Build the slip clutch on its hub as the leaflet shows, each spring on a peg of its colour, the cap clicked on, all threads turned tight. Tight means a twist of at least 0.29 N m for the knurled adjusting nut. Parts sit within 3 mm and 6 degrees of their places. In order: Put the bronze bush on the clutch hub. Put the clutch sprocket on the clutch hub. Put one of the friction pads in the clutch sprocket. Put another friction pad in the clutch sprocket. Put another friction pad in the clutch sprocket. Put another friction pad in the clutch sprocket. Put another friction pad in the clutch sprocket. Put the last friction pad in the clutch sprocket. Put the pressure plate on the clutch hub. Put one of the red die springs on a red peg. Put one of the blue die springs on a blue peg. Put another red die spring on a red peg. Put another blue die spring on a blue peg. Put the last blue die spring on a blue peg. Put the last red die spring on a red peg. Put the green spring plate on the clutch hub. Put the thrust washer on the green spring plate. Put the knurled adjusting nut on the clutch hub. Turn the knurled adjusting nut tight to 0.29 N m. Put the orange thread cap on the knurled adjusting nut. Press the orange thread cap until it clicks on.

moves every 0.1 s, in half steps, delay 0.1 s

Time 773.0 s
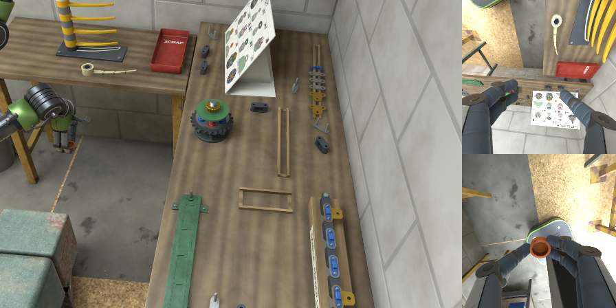C546 R394747493500600500488500401022t500480645i512519646m488520646e327703419 L374677616549586488514505599066t500542646i512459647m488459647e321698561

R499442498e500444500 L499442498e501444502
R499444498e500444500 L498442497e501444502
R498444497e500444500 L498444497e500444500
R498446497e500444500 L498444497e500444500
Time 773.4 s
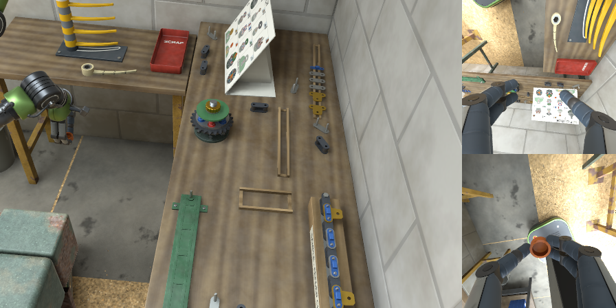C546 R394738493500600500488500401022t500480645i512519646m488520646e327694419 L374668616549586488514505599066t500542646i512459647m488459647e321689561

R498444497e500444500 L498444497e500444500
R499444498e500444500 L498442497e500444500
R499446498e500444500 L498444497e499444498
R499452498e500444500 L499450498e497446495
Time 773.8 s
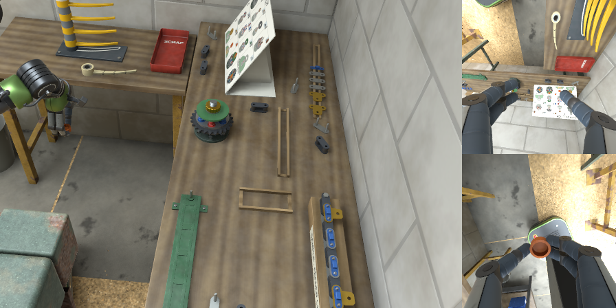C546 R394730493500600500488500401022t500480645i512519646m488520646e327687419 L374661616549586488514505599066t500542646i512459647m488459647e321682561

R499460498e500448500 L499460498e497452490
R499468498e500460500 L499468498e496462493
R498476497e500474500 L498476497e498474497
Re500486500 Le500486500
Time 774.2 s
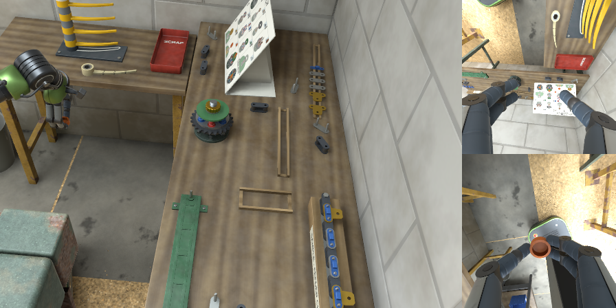C546 R394724493500600500488500401022t500480645i512519646m488520646e327678419 L374654616549586488514505599066t500542646i512459647m488459647e320673559

hold
R499496498
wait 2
R488506500511500510500 L517506485493504500500t500495500i500506500m500505500
R479514501522502522500 L536518471486508499500i500510500
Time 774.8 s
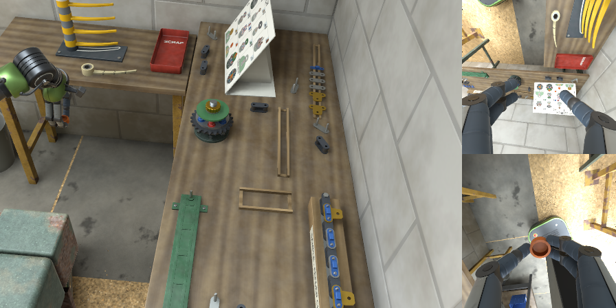C546 R394723493499600500488500401022t500480645i512519646m488520646e327677419 L374653616549586488514505599066t500542646i512459647m488459647e320673559

R472518503538504536500 L565536449474516499500t500495500i500505500m500505500
R469514507551508542500 L586550430465520500500t500495500i500505500m500505500
R474504506561514543500 L600560410456524501500t500495500i500503500m500505500
R481492507566518540500 L602564397452524501500t500499500i500501500m500501500
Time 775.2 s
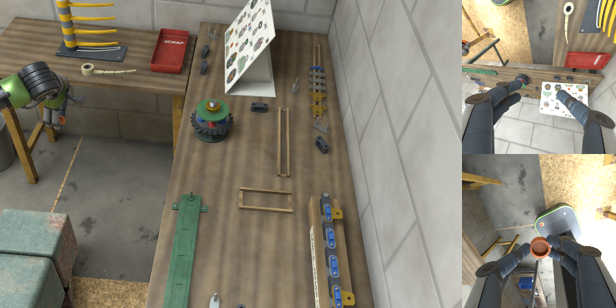C546 R389726494481596521484518403022t500480645i512519646m488520646e323677419 L385659608547583472523520595052t500535646i512466647m488465647e323673558

R493478504568524536500 L596566384449524505500t500493499i500506499m500505499
R507468503568528532500 L590566377449524507500t500498500i500502500m500502500
R517460497565532527500 L582566368448522510500t500494499i500504499m500504499
R526454489563534523500 L574564363447522513500t500501500i500499500m500500501
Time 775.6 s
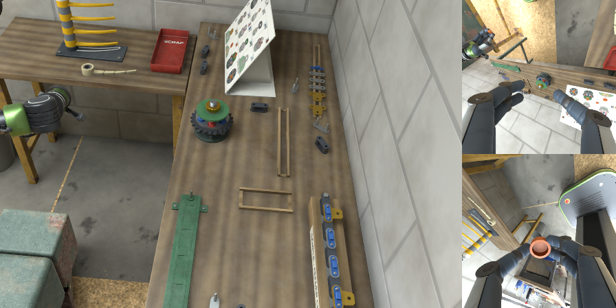C546 R388722496468576557466547418022t500480645i512519646m488520646e319676420 L401670589539572443534546582044t500531645i512470646m488469646e326673554

R537450480560538518500 L565562359447520517500
R544450472558540515500 L557560354450520521500
R547452465556542511500 L545558350450520525500
R549454457553542510500 L536558346451520527500
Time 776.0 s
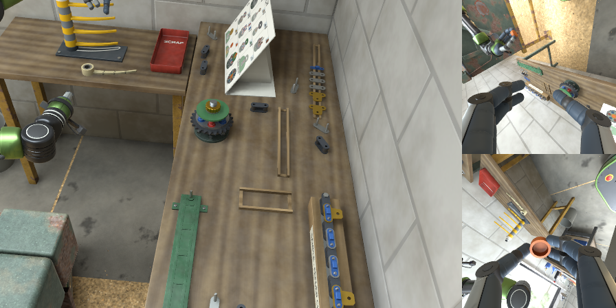C546 R394714494477549584446565447022t500480645i512519646m488520646e315675423 L411680566525556421536571561045t500531645i512470646m488469647e330673551

R549458450549542508500 L525556343451518531500
R551460444544542507500 L517554341453518535500
R548464439541542506500 L504554339455516538500
R545468438538540505500 L494552338457516542500
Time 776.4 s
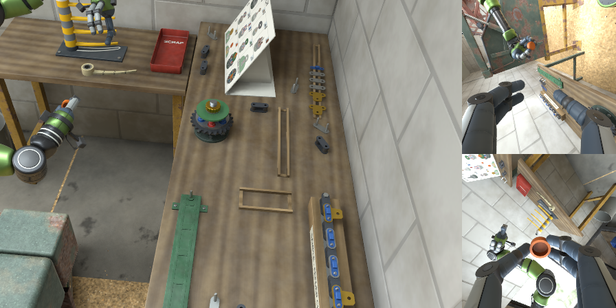C546 R403706486497524597434572480022t500480645i512519646m488520646e312675426 L416689540507535406527590535045t500532645i512470646m488469647e333673546

R536474444533532504500 L484552340459516545500
R527480456524526502500 L475552340461516549500
R516488472514516501500 L466550348465516551500
L461546360470514551500
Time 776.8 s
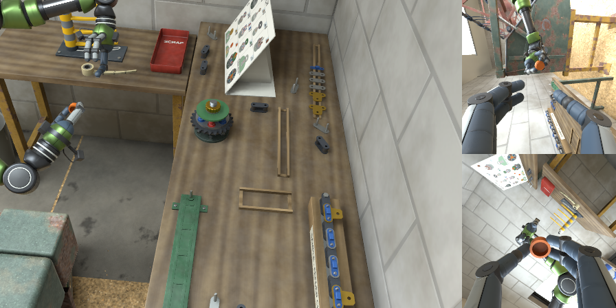C546 R409702478514507599431572505022t500480645i512519646m488520646e311674428 L413697514492512401505599512045t500532645i512470646m488469647e334673541

L461536388476512542500
R499498498 L469526416484508533500
L479514450491506520500
hold
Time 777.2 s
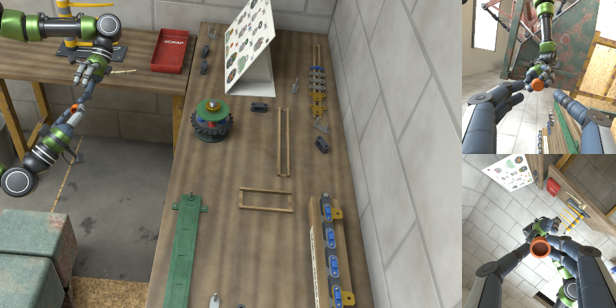C546 R410702477516505599431572507022t500480645i512519646m488520646e311674428 L408702497485497401484599500045t500532645i512470646m488469647e335673538

hold
L497500499
hold
hold
hold
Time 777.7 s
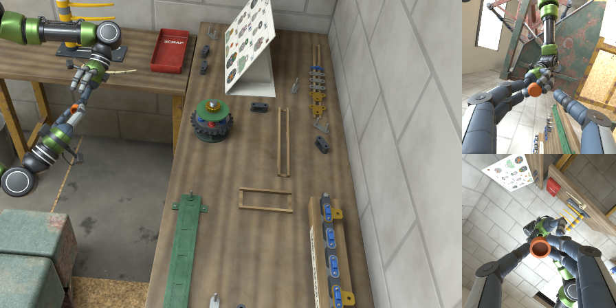C546 R410702477516505599431572507022t500480645i512519646m488520646e311674428 L407703494484495401479598498045t500532645i512470646m488469647e335673537

hold
R496498500 L496498500
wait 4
B501500499
B505501498
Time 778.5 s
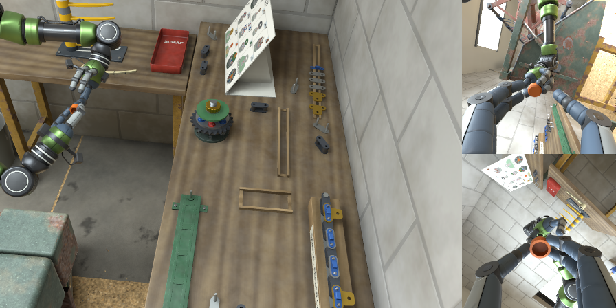C546 R410701477516505599431572507022t500480645i512519646m488520646e311674428 L406703494484495401479598498045t500532645i512470646m488469647e335673537

B512502496
B518502494
L504502502 B524503491
R504502502 B530503489
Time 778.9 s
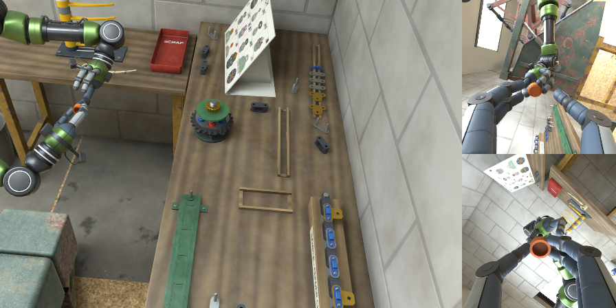C546 R413701477517505598431572508022t500480645i512519646m488520646e314674430 L410703495483495402480598498045t500532645i512470646m488469647e340673538

B536504486
B540505485
B545506483
B549506482
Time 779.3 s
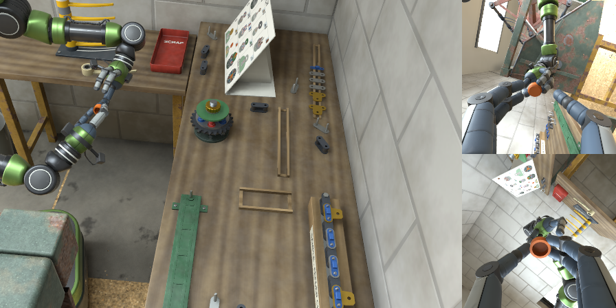C546 R429701478522505598431572511022t500480645i512519646m488520646e330674436 L427703496479495402479598499045t500532645i512470646m488469647e361673544

B553506480
B556506479
B559506477
B562506477
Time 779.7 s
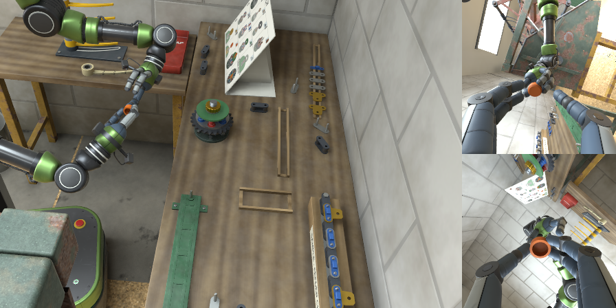C546 R447701479526505596432572515022t500480645i512519646m488520646e344674441 L446703497474495404479598500045t500532645i512470646m488469647e380673547

B563507476
B564507476
B564507476
B564507476
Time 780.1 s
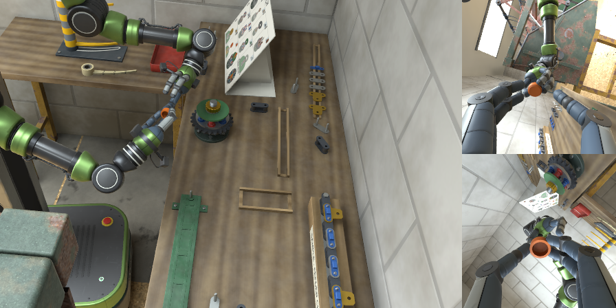C546 R476702479534506594433572520022t500480645i512519646m488520646e372674450 L475703496466495406479598502045t500532645i512470646m488469647e417673552

B563507476
B562507477
B560507478
B557506478
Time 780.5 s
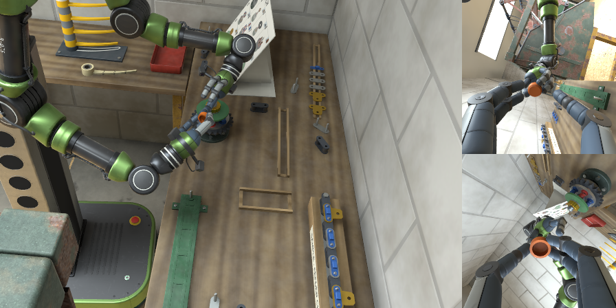C546 R500702476540506591435572524022t500480645i512519646m488520646e395674454 L501703494460495409479598503045t500532645i512470646m488469647e446673553

B554506479
B550505481
B546505483
B541505485
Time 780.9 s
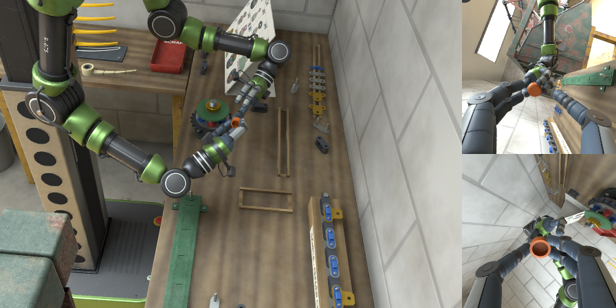C546 R521702473546506589436572528022t500480645i512519646m488520646e413674457 L523704491454495411480598504045t500532645i512470646m488469647e470673553

B536505487
B530504488
B525503490
B519502493
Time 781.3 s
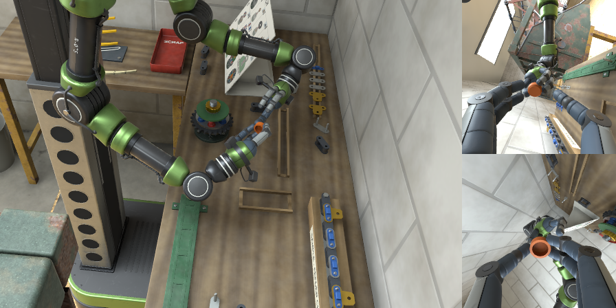C546 R534702470549506587437572531022t500480645i512519646m488520646e425674459 L537704488451495413480598505045t500532645i512470646m488469647e485673552

B513501496
B506501498
hold
hold
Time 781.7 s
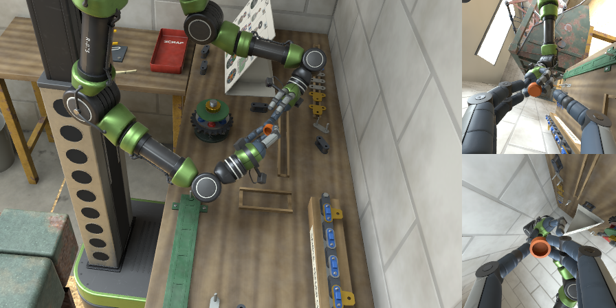C546 R537701469550506586438572531022t500480645i512519646m488520646e428674459 L541703487450494414480598505045t500532645i512470646m488469647e489673552

hold
hold
hold
hold
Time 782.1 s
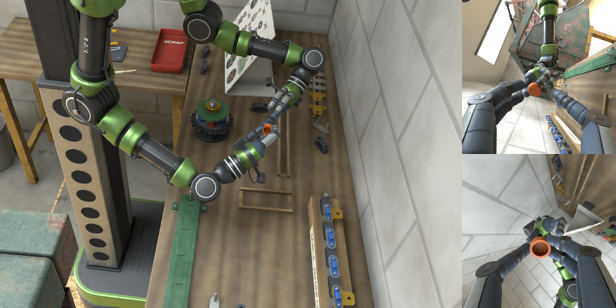C546 R538701469550505586438572531022t500480645i512519646m488520646e428674459 L541703487450495414480598505045t500532645i512470646m488469647e490673552

hold
hold
hold
hold
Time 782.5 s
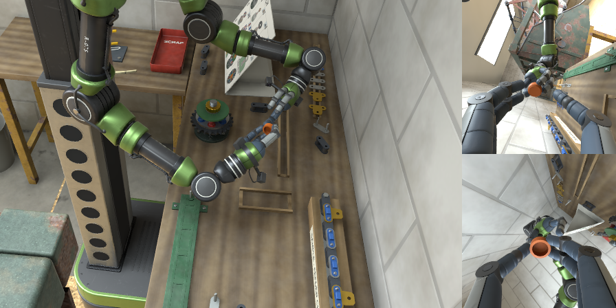C546 R538701469550505586438572531022t500480645i512519646m488520646e428674459 L541703487450495414480598505045t500532645i512470646m488469647e490673552

hold
R502502497502494507500t500512497i500490497m500489497 L501500498498492493500t500499500m500502499
R502502497505486517500t500510497i500492497m500491497 L501502496495484483500i500501500m500501499
R505502497509476527500t500508498i500493498m500492498 L499502494491472473500
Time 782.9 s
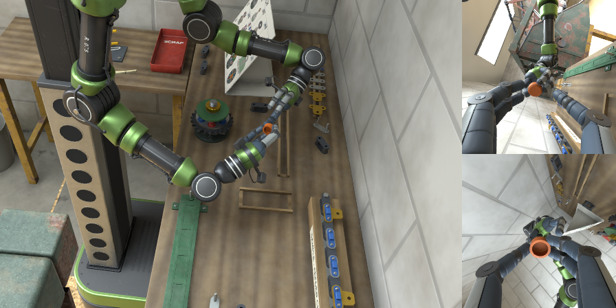C546 R538701469547506588435570530023t500480645i512519646m488520646e429674458 L541703487453495412483598504044t500531645i512470646m488470646e487674552

R505502497513470536500i500494498m500493498 L499502494487464464500
R505504497516468538500t500507498i500495498 L498500496486458460500
R505504497516468538500i500495499m500494498 L498500493484458459500
R504504498512472533500t500507498i500495499 L495500483486466469500
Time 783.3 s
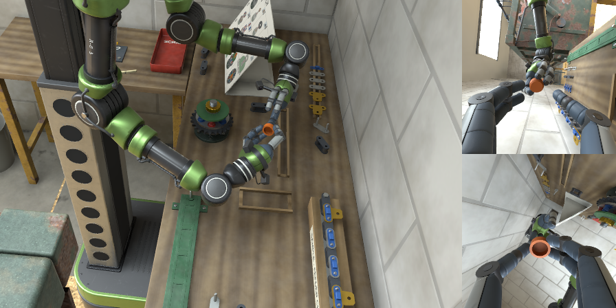C546 R538702470530507595418553522023t500479646i512520646m488520646e435676456 L541703486471497404504600495044t500531645i512470646m488470646e472677556

R504502498510478526500t500506498 L495500471491478480500
R504504498506486518500 L496500463495488491500
Rm500494498 L496500463
Ri500496499m500495499 L497500475
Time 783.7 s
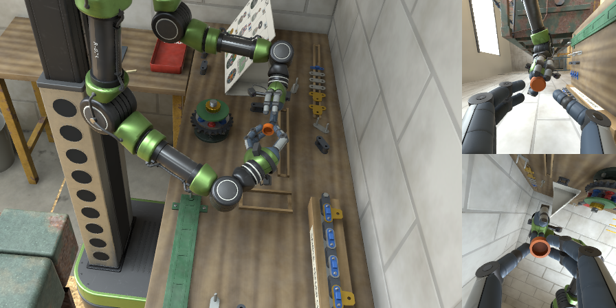C546 R538702470520505598411542516024t500479646i512520646m488520646e439677454 L540703482480495402514599492044t500531645i512470646m488470646e466677557

hold
hold
hold
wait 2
L502502497
